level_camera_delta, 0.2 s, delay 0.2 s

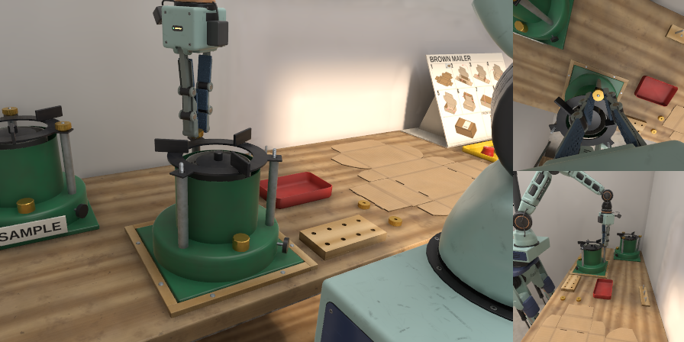R -92 197 674, 1 100 -1, 42 0 91, 23. Base. Camera 398, 2 39 92, 100 -5 0

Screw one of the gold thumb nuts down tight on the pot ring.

R499499503502602500487 B500500500
